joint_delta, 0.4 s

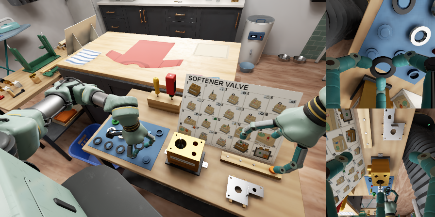R joints 101 41 -95 92 -99 100 32, 515 -175 243, -8 26 -96, -97 20 14, 110, tips 0 -63 147, 55 31 147, -55 31 147. L joints 62 49 -77 136 -150 119 121, 340 200 76, 1 0 -100, 22 98 0, 36, tips 0 30 133, 21 -12 133, -21 -12 133. Torso joints 447. Base. Camera 178 -125 651, 49 49 -72, 64 -76 -8

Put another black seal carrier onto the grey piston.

R500501500502500500501499i500500500m500500500 L626347522388564592493486t500494497i494505497m506505497 B500500500
